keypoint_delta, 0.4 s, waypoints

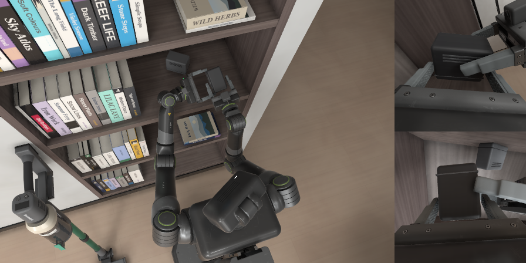R 141 1076 737, -35 -1 94, -92 19 -34, 82. L 104 1093 746, 87 7 48, 38 52 -77, 104. Camera 2300, 4 91 42, 100 -5 0

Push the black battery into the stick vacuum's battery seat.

R513474452501501500501501500 L500499498496494511504505492
